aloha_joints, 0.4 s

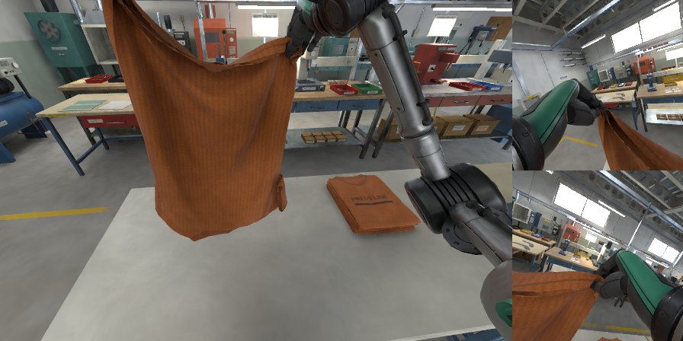R joints 67 33 -27 113 18 -88 50, 567 -189 673, 69 8 -72, 72 -26 65, 0, tips 16 38 124, 22 51 126, 3 48 125, -13 47 121, -27 49 109. L joints 119 39 -79 97 42 -83 85, 574 139 780, 74 -8 -67, -64 -42 -65, 0, tips 9 -48 122, 23 -50 126, 4 -52 128, -13 -47 122, -28 -49 110. Torso joints 437. Base. Head -11 36. Camera 87 -17 712, 79 -16 -59, -20 -98 0
[2.085, 0.681, -1.375, 1.694, 0.726, -1.443, 1.478, 0.00, 0.009, -0.048, 0.122, 0.023, -0.050, 0.126, 0.004, -0.052, 0.128, -0.013, -0.047, 0.122, -0.028, -0.049, 0.110, 1.162, 0.581, -0.478, 1.980, 0.311, -1.542, 0.879, 0.00, 0.016, 0.038, 0.124, 0.022, 0.051, 0.126, 0.003, 0.048, 0.125, -0.013, 0.047, 0.121, -0.027, 0.049, 0.109, 0.437, 0.000, 0.000, 0.000, -0.199, 0.630]

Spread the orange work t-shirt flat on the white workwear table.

[2.080, 0.790, -1.357, 1.721, 0.852, -1.311, 1.162, 0.00, 0.021, -0.084, 0.098, 0.017, -0.023, 0.111, 0.005, -0.034, 0.117, -0.013, -0.047, 0.122, -0.028, -0.049, 0.110, 1.340, 0.547, -0.490, 1.849, 0.429, -1.565, 0.680, 0.00, 0.022, 0.082, 0.097, 0.018, 0.024, 0.112, 0.006, 0.035, 0.118, -0.013, 0.047, 0.122, -0.027, 0.050, 0.109, 0.436, 0.000, 0.000, 0.000, -0.199, 0.630]
